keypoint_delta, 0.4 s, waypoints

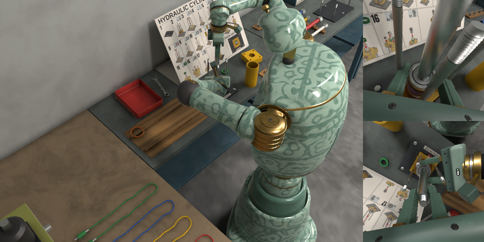R 124 1028 1368, 0 100 0, -5 0 -100, 21. L 123 1174 1367, 3 50 87, 100 0 -3, 47. Base. Camera 1271, -3 73 68, 100 4 0

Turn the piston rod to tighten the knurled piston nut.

R500500500483501470519501527 L501500500491499500511499500 B500500500
